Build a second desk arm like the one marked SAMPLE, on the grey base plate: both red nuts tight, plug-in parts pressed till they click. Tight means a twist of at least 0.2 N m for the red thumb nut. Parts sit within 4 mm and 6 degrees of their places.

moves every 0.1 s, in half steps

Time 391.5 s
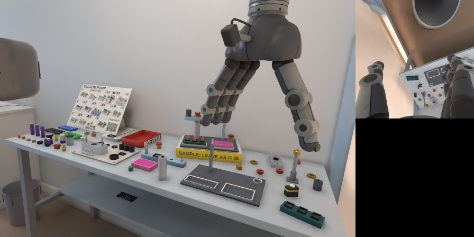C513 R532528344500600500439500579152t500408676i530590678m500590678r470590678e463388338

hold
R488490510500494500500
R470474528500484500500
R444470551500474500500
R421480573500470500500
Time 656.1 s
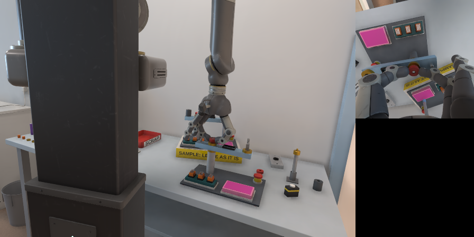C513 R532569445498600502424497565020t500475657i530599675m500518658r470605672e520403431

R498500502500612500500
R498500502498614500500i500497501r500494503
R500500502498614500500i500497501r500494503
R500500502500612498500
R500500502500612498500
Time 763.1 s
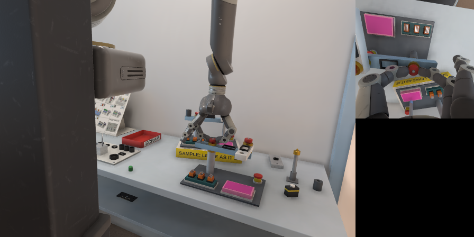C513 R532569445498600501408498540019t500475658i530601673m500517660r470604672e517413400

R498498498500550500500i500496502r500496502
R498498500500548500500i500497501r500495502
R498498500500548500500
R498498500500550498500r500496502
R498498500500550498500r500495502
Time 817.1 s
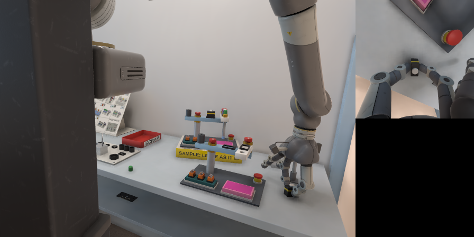C513 R593595413499600507487493599017t500478676i530624657m500519678r470625657e542446379

Rt500507498i500498502m500489496r500498501
Rt500515494i500493506m500478490r500495505
Rt500521490m500469484r500493506
R500492500i500492506r500492506
R500480500t500521491i500492506r500492506
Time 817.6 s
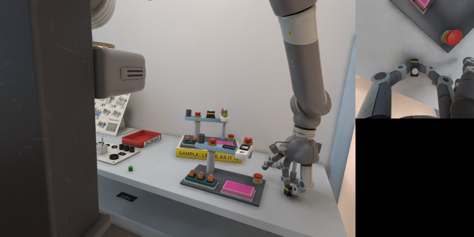C513 R593595413499600507487493599013t500480675i530619662m500517678r470620661e542446379

R500458500i500492506r500492506
R498442500i500492505m500469485r500492505
R498460500i500492505r500492505
R498486500i500492505r500492505
R500500502i500492505r500492505
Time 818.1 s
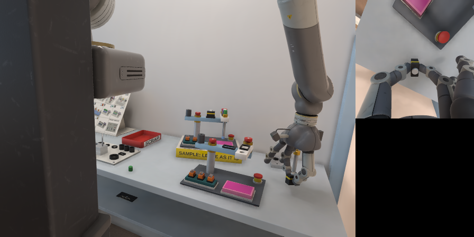C513 R593585413500600507487493599013t500480675i530606671m500517678r470606671e540438378

Ri500492504r500492505
hold
hold
R496470503500504500500i500496502r500499500
R487438506500508500500
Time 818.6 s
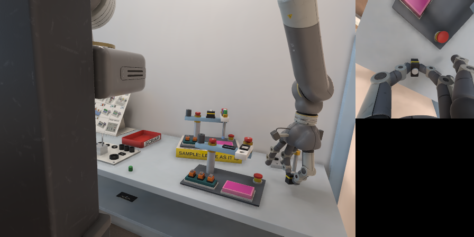C513 R593582413499600507488493599013t500480675i530597675m500517678r470598675e539436378

R467416518500514500500
R446408528500520502500i500499500r500498501
R435406534500524502500
R429410537500524502500
R426414539500524502500
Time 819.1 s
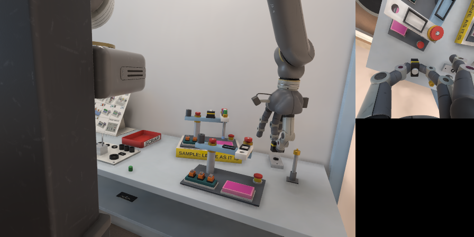C513 R579558421501600508507492599013t500480675i530594676m500517678r470596676e524412382

R422418542498524502500
R418422543498524502500
R415432546500526502500
R411460546500530502500
R413498546498530502500
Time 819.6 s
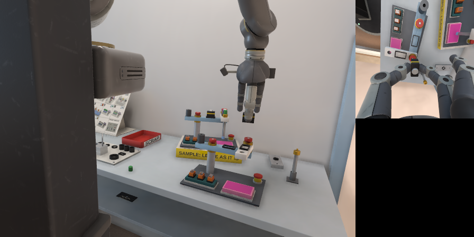C513 R555539433503600508532491594013t500480675i530594676m500517678r470596676e503395388

R439552535498524502500
R469592520500514502500
R489594506500506502500
R496572501
R498542498
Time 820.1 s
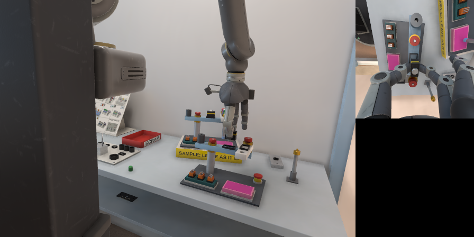C513 R546558438503600507544493589013t500480675i530594676m500517678r470596676e508404400

R500520498
R502508500
R500504500
hold
hold
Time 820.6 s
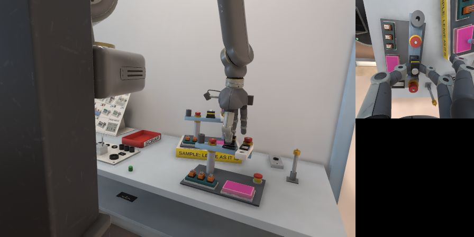C513 R546562438503600507544492589013t500480675i530594676m500517678r470596676e509406401

hold
hold
R500504500
R500510500
R500512500502502500500
R500510500
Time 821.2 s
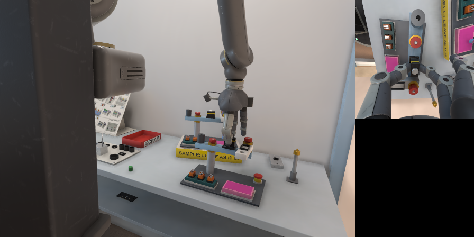C513 R546563438503600508545492589013t500480675i530594676m500517678r470596676e510407402

R498510498500500500500
R498510500
R500510500
R500508500
hold
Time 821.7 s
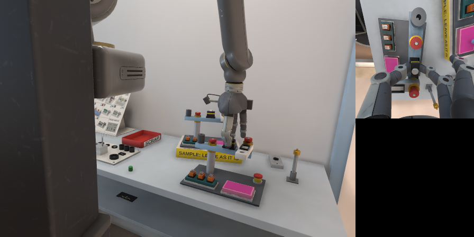C513 R546565438503600508544492589013t500480675i530594676m500517678r470596676e511408402

hold
Rt500510497m500484494
R500506500t500501500m500499500
R500504500t500498500m500501500
R500502500t500497500m500502500
R500494500t500496500m500503500
R500480500t500493500i500509496m500507500r500508496
R492458501t500493500i500519490m500507500r500517490
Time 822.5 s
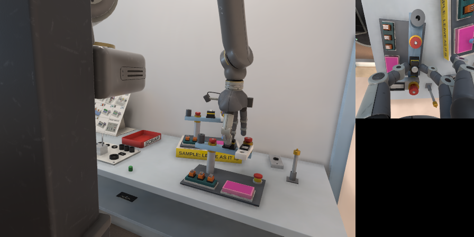C513 R546562438503600508545492589025t500474676i530599674m500523678r470600674e510407402

R479442508t500496500i500520489m500505500r500521487
R441450523502500502500i500516489r500519487
R403470535503502504500i500512491r500513490
R386488543501504504500i500509492r500507494
R382498543501502504500r500503497
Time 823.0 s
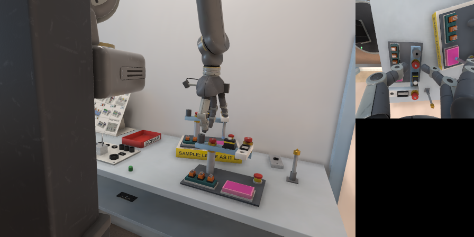C513 R523553446502600509546491588032t500472676i530622659m500527678r470621660e496397403

R382506543503502504500i500502498r500504496
R383510541503502504500i500505496
R383512541503500504500i500505496
R384512543503500504500r500503497
R384514543501502504500
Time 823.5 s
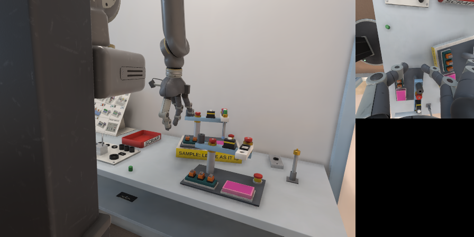C513 R494555457499599512548490587032t500472676i530624658m500527678r470621661e480395414

R384514543501502504500i500501499
R384516543503502504500r500503497
R386516543
R385516541503500504500r500503497
R384516543r500503497
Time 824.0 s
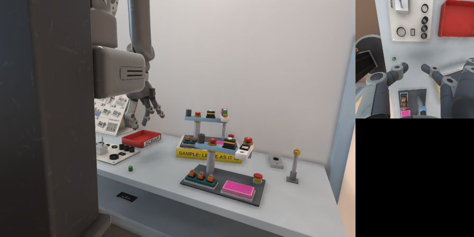C513 R458560470497599513550490586032t500472676i530623658m500527678r470618663e460399425

R386518543503502504500r500506494
R384518543r500507494
R383518541502500502500
R384518543502500502500r500504497
R386518543503502504500r500503497
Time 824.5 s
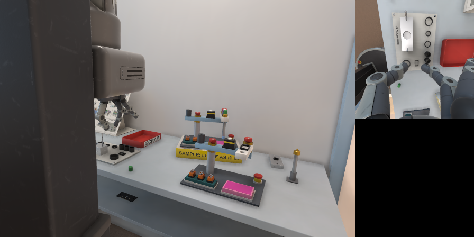C513 R425566482495599514551491585032t500472676i530623658m500527678r470623658e436406432

R385518541505502503500
R385518541
R384518543503500504500
R384520543503502504500
R388520542
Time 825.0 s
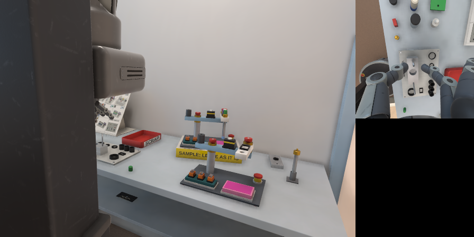C513 R392571494493599516553491584032t500472676i530623658m500527678r470625657e413417433

R385520541505502503500
R385520541
R388522542503500504500
R386522543503502504500
R386524543505502503500
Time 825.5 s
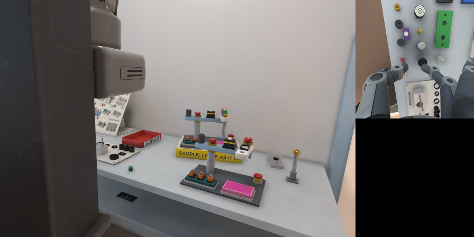C513 R360577505491598517555490583032t500472676i530623658m500527678r470625657e393434432

R389526540505502505500
R413528534505502505500
R439526525
R466520514
R487514506
